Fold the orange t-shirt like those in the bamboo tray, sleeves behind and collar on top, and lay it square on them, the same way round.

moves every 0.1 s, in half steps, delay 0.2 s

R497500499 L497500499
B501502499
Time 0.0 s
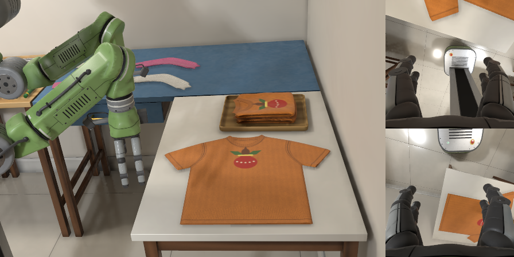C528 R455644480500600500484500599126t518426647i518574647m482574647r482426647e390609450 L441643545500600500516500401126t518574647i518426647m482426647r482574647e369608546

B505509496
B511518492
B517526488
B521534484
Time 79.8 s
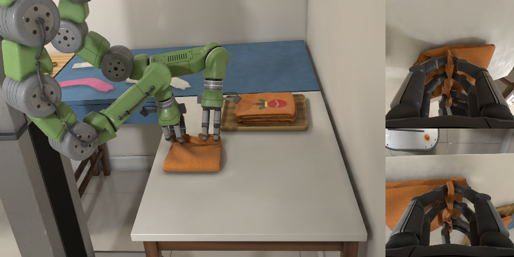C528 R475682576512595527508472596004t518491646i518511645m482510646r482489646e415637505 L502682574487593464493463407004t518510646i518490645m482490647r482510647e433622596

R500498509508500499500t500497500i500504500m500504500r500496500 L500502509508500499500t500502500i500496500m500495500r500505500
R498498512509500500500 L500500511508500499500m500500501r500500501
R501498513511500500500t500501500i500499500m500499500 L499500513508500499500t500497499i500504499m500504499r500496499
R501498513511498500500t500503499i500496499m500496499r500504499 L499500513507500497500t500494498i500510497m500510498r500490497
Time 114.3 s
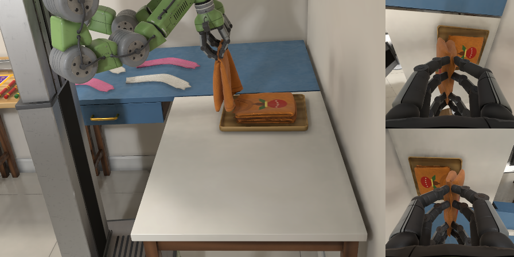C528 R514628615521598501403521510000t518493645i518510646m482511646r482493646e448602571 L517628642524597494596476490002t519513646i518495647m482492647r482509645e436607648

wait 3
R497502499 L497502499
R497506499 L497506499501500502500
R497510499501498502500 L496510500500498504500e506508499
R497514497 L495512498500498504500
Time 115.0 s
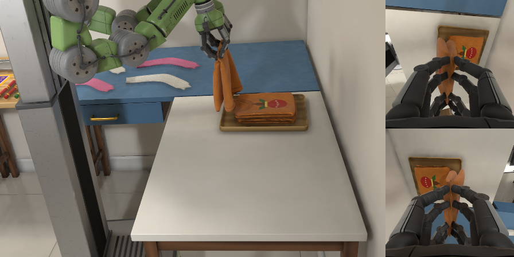C528 R514629615521598501403521510000t518493645i518510646m482511646r482493646e447603571 L517628642524597494597476490002t519513646i518495647m482492647r482509645e436607648

R497518497503498501500 L495516498500498504500
R497518497503498503500 L496518500500498504500
R497518497502498504500 L496518500500498504500
R497516499501498502500 L496514500500500504500
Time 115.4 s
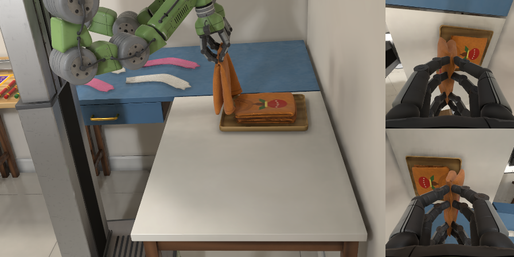C528 R514632615520598502402520509000t518493645i518510646m482511646r482493646e447605571 L517631642521598494597479492002t519513646i518495647m482492647r482509645e437609648

R497510499 L495512498500500504500
R497506499501498502500 L497508497
R497504499
L497500499500500500500
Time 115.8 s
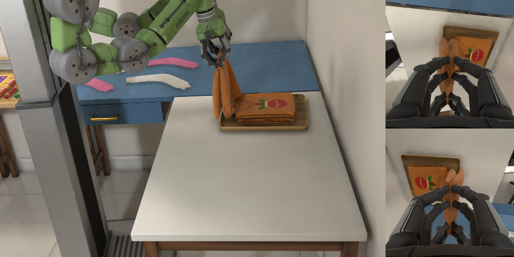C528 R514635615518598503402518508000t518493645i518510646m482511646r482493646e447607570 L516635642517598494598482493002t519513646i518495647m482492647r482509645e437609648

hold
L497498499
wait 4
B503500500
B513499500
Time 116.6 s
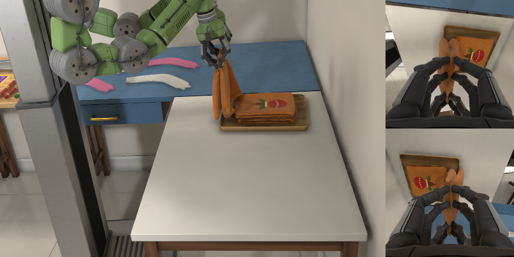C528 R514636615517598503402517507000t518493645i518510646m482511646r482493646e447607570 L516635642517598494598483493002t519513646i518495647m482492647r482509645e437610648

B526498500
B536498500
B539498500
B535498500
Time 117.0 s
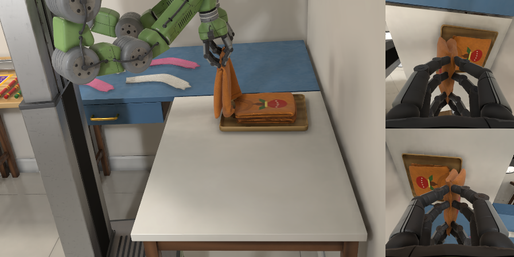C528 R517635615518598503402518507000t518493645i518510646m482511646r482493646e453607570 L519634642518598494598482493002t519513646i518495647m482492647r482509645e443610647

B524498500
B510499500
R478490499
hold
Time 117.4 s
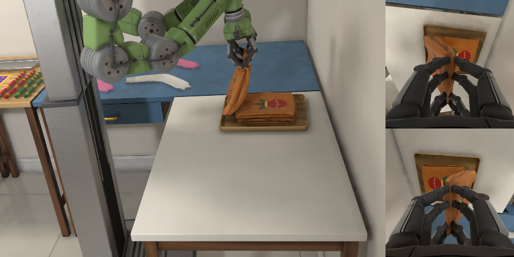C528 R537637613516599503402516507000t518493645i518510646m482511646r482493646e468607569 L539636640516599494598484493002t519513646i518495647m482492647r482509645e457610646

L494498501500500500500
hold
hold
hold
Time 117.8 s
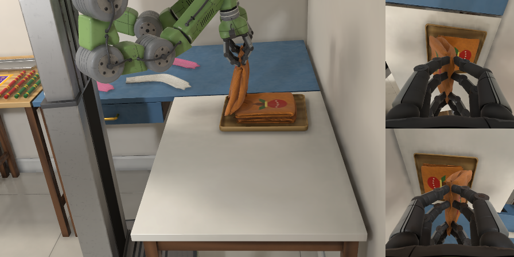C528 R532635613518598503402518507000t518493645i518510646m482511646r482493646e467607569 L534635641517598494598482493002t519513646i518495647m482492647r482509645e457609646

hold
hold
hold
hold
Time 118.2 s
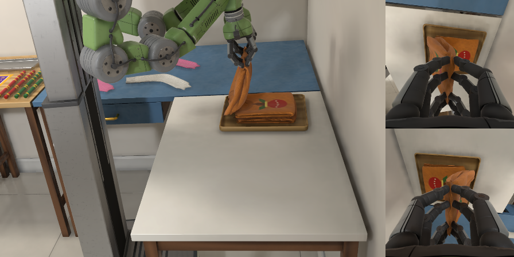C528 R535636613517598503402517507000t518493645i518510646m482511646r482493646e468607569 L537636641516599494598484493002t519513646i518495647m482492647r482509645e458609646

hold
hold
hold
hold
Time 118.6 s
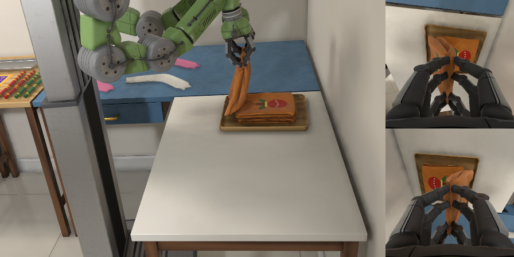C528 R534636613517598503402517507000t518493645i518510646m482511646r482493646e468607569 L536635641516598494598483493002t519513646i518495647m482492647r482509645e458610646

hold
R501502497 L501500497
R507506497501500502500 L507506497
R512510497 L514510498501502502500
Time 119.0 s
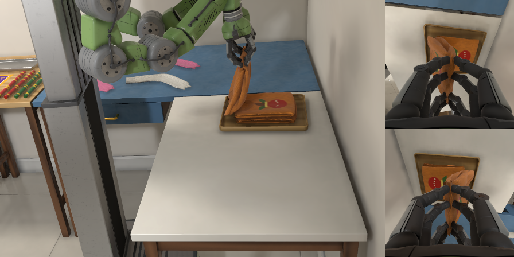C528 R534636613517598503402517507000t518493645i518510646m482511646r482493646e468607569 L536635641516598494598483493002t519513646i518495647m482492647r482509645e458610646

R516514497499502503500 L518512496
R523518497500502504500 L520518496500502504500
R524520496502502504500 L523520497
R522522495502502504500 L525522498502500504500
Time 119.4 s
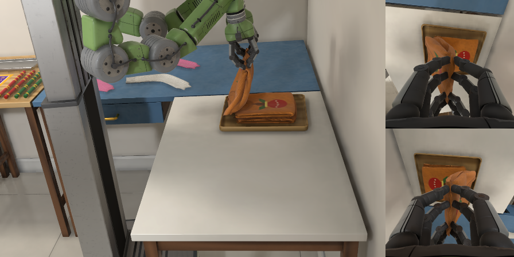C528 R538639613515599503401515508000t518493645i518510646m482511646r482493646e471608570 L540638640515599494599485492002t519513646i518495647m482492647r482509645e462610646

R524522494500502504500 L526522495502502504500
R524522496501500506500 L526522495499502503500
R524522496502500504500e520494500 L525522498499502503500
R523522497502502504500 L523524497502502504500
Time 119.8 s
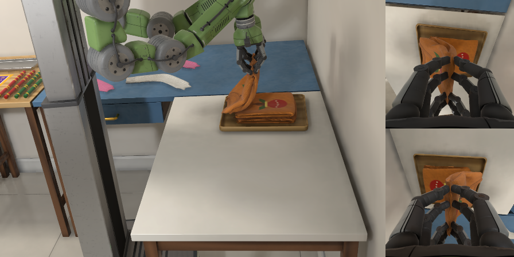C528 R543644612511599503401511509000t518493645i518510646m482511646r482493646e476609571 L546644639511599494599488491002t519513646i518495647m482492647r482509645e469612646

R523522497502502504500 L523524497502502504500
R522524495502502504500 L523524497
R522524495502502504500 L525522498501500502500
R523526497 L524524496501502502500
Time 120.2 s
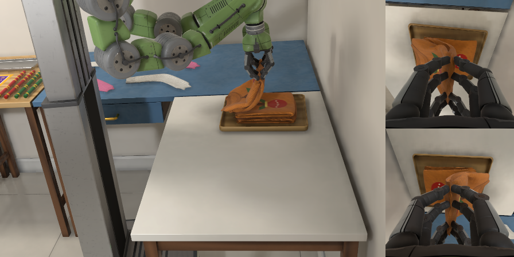C528 R549650612507600504401507509000t518493645i518510646m482511646r482493646e481608571 L552649639508600494599492490002t519512646i518495647m482492647r482509645e474613645

R523526497500500504500 L523524497499502503500
R522526495 L521524498500502504500
R522524495502502504500 L523524497
R520526496502502504500 L523526497501500502500
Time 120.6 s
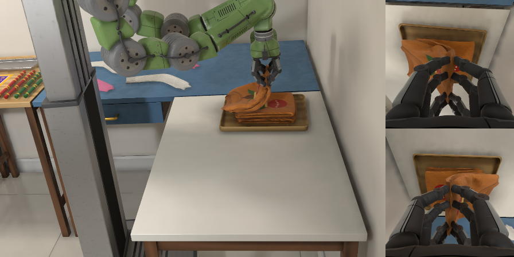C528 R553655611504600504401504510000t518494645i518510646m482511646r482494646e484608572 L557654639505600494599494489002t519512646i518495647m482492647r482509645e479613645

R521526498502500504500 L523526497502500504500
R521526498502500504500 L521526498502502504500
R520526496502502504500 L521526498500502504500
R520526496500502504500 L521526498500500504500e528486499
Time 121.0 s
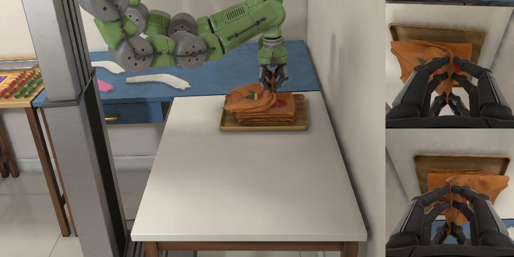C528 R559662611500600505401500511000t518494645i518510646m482511646r482494645e491608573 L563661638501600495599498489002t519512645i518495647m482492647r482509645e486613644

R520526496500500504500 L521524498502500504500
R518524496502500504500 L516522497502502504500
R514520496 L514518498
R507512497501500502500 L510514498501500502500
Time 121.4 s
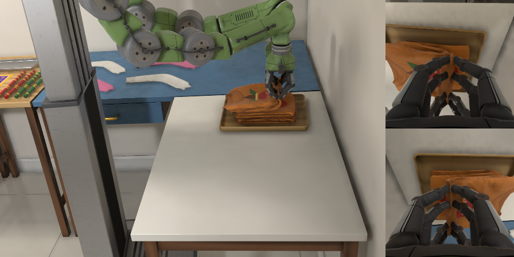C528 R564668610496600505401496511000t518494645i518510646m482511646r482494645e497606574 L568667638497600495599502488002t519512645i518495647m482492647r482509645e493611644

R504508498501500502500 L506508498
R502504499 L502504499
hold
hold
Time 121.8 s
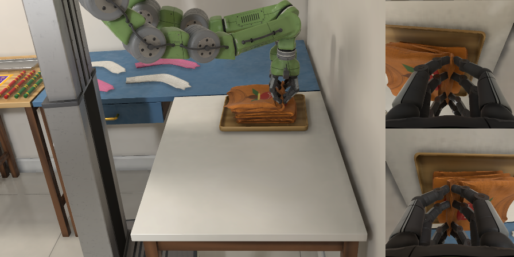C528 R566671610494600505401494511000t518494645i518510646m482511646r482494645e499605575 L570671637495600496599504488002t519512645i518495647m482492647r482509645e495610644

hold
R499498498 L499498498
R503500497 L503498497
R507500497501500502500 L507500497501500502500
R509500496 L510502498
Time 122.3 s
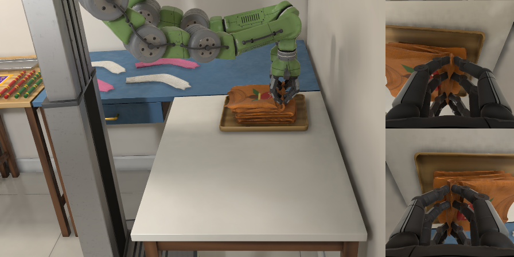C528 R567671610495600505401494511000t518494645i518510646m482511646r482494645e500604575 L570671637496600496599504488002t519512645i518495647m482492647r482509645e496610644

R513502494501498502500 L512502497499498503500
R515504494 L513500494
R513502494 L511500495
R509500496499500503500 L509502496
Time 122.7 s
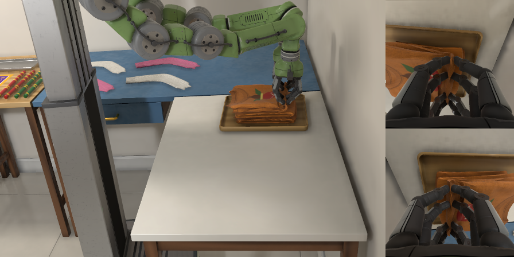C528 R570672609493600506401492510000t518494645i518510646m482511646r482494645e504601575 L573672637494600495599506489002t519512645i518495647m482492647r482509645e500608643

R507500497 L507500497500500500500
R506498498 L504500498501500502500
hold
R497498497
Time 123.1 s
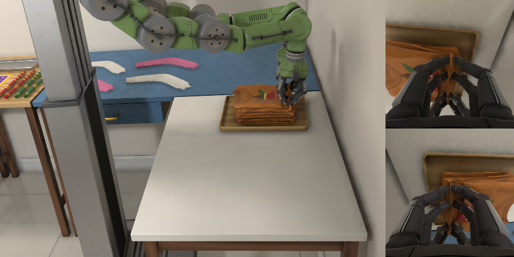C528 R572673609491599505401491510000t518494645i518510646m482511646r482494645e507598576 L575672636493600495599506489002t519512645i518495647m482492647r482509645e502606643

hold
hold
hold
hold
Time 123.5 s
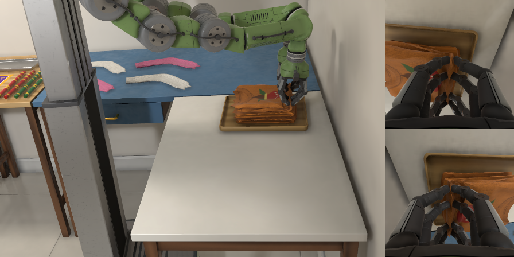C528 R573673609492600505401491510000t518494645i518510646m482511646r482494645e507598576 L576672636493600496599507489002t519512645i518495647m482492647r482509645e502606643

Ri500469481m500466480r500530481 Li500532478m500534478r500470482
Rt500512493i500479488m500476487r500520488 Lt500486493i500521486m500523486r500480489
Rt500495499i500499497m500497497r500499498 Lt500501499i500499496m500501496r500500498
Rt500483501i500514500m500512500r500483501 Lt500511501i500483500m500485499r500514501
Rt500481501i500517501m500516500r500481501 Lt500514502i500480501m500483500r500517502
Rt500484501i500517502m500518501r500481501 Lt500513502i500479502m500481501r500517502
Rt500494500i500508501m500509500r500491500 Lt500505501i500490501m500491501r500508501
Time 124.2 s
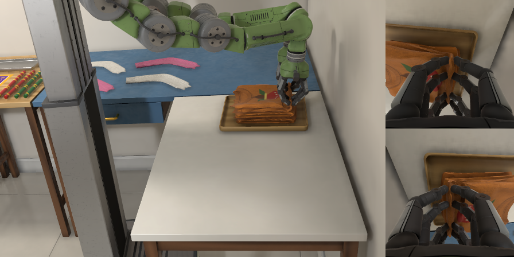C528 R573673609492600505401491510014t518484646i518514645m482514646r482486645e507598576 L576672636493600496599506489014t519518646i518487645m482486645r482515645e502606643

Rt501500500m500502500r500498500 Li500498500m500498500r500502500
Lr500499500
R499498498 L499498498
R501498497 L504498498t500499499r500499500
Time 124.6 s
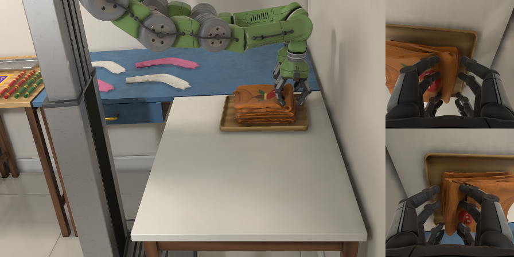C528 R573673609492600505401491510036t518474646i518525646m482527646r482473646e507598576 L576672636493600496599507489037t519526647i518473647m482473647r482527647e502606643

R503498497501500497500 L504498498
R504498498 L504498498499500498500
R504498498 L504498498
R501496497499500498500 L502498499
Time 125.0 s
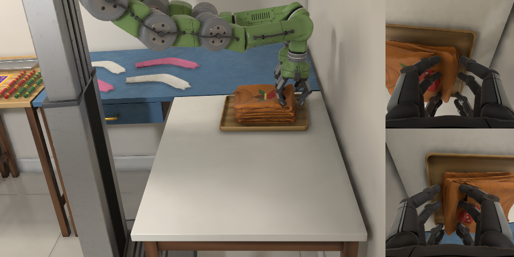C528 R574673608492600505401492510034t519475646i518525646m482526646r482474646e507597576 L577672636493600496599507489035t519525646i518475647m482474646r482526647e503606643

R501498497 L502498499
R503498497 L504498498501498497500
R503498497501500497500 L504498498
R501498497 L503498497
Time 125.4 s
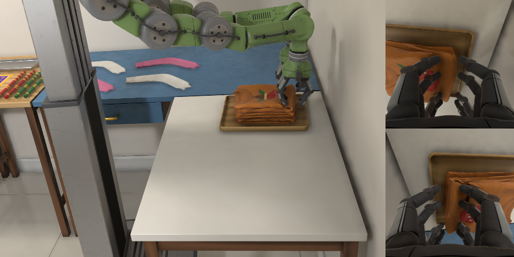C528 R575673608493600505401493510034t519475646i518526646m482526646r482474646e509596576 L578672636494600495599506489034t519525646i518475647m482474646r482526647e504605643

hold
hold
R497498497
hold
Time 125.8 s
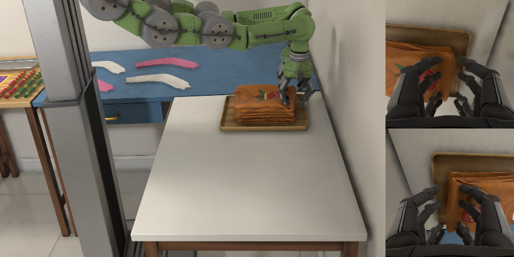C528 R576673608494600506401494510034t519475646i518526646m482526646r482474646e509596576 L579672636495600496599505490034t519525646i518475647m482474646r482526647e505605643

R497496497t499496500i500503500m500503500r500497500 Lt500504500i500497500m500497500r500503500
R495492498499500498500t499490500i500509500m500509500r500491500 L497492499t500509500i500491500m500492500r500509500
R495484498t500485500i500514500m500514500r500486500 L496484500499500498500t500514500i500486500m500486500r500514500
R493476499501500497500t500483500i500518500m500518500r500482500 L496476500498500496500t500517500i500483500m500483500r500517500
R493470499500500496500t500483500i500519500m500519500r500481500 L494472501500500496500t500518500i500481500m500481500r500518500
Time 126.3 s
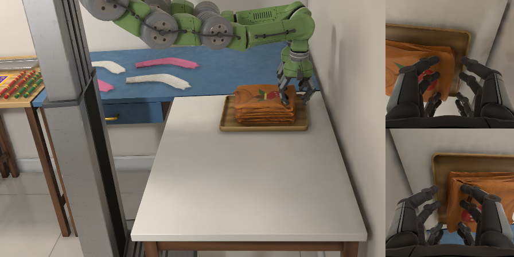C528 R576672608495600505401494510045t518469646i518530646m482530646r482470646e508596576 L579671636495600495599505490045t519531646i518470647m482470647r482530647e505605643

R490468498499500494500t500482500i500519500m500519500r500481500 L491468500500500496500t500518500i500481500m500481500r500519500
R490466498499500494500t500485500i500519500m500519500r500481500 L491466500500500496500t500517500i500481500m500481500r500519500
R488466498498500496500t500482500i500519500m500519500r500481500 L491466500500500496500t500517500i500481499m500481499r500519499
R488466498498500496500t500482500i500518500m500518500r500481500 L489468500500500496500t500518500i500481499m500481499r500519499
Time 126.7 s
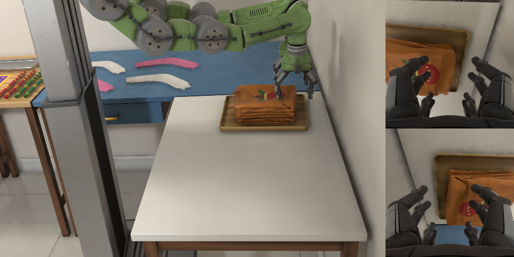C528 R575665608499600505401499510094t518444647i518555647m482555647r482445647e504599575 L578664636499600495599500490094t519555647i518445647m482445647r482554647e501605643

R488468497499500494500t500489501i500513500m500513500 L487468501500500496500t500510501
R482468495t500495501 L484468503500500496500t499505501r500508500
R480468494500500496500t500496500i500502500 L481468502498500496500t499504499i500498500
R477468493499498494500t500497499 L478470501498500496500t500503499
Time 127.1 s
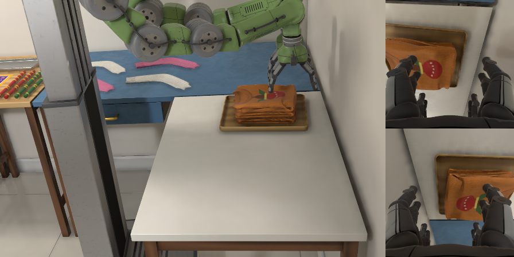C528 R573658608503600505401503510126t518428647i518574647m482574647r482426647e500601574 L576657637503600495599497490126t519571647i518427646m482427646r482574646e497606644

R474470491498498494500t500499499 L477470501499500494500
R474470491498500496500 L476472504m500500501
R474472491500500496500 L473472503500500496500
R474476491500500496500 L475474502499500494500
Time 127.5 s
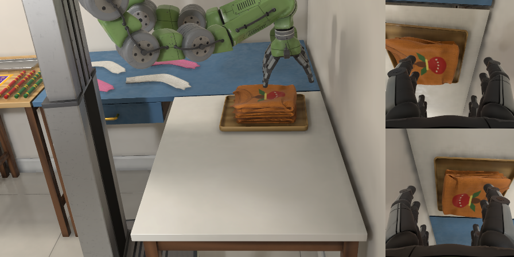C528 R568651606508600504401507510126t518426646i518574647m482574647r482426647e494603572 L572651637507600494599493490126t519575646i518426646m482426646r482574647e492607644

R473476492498500496500 L475476502
R473478492498500496500 L473476503498498496500
R472480490498500496500 L473478503500498496500
R472480490498500496500 L471480504501500497500
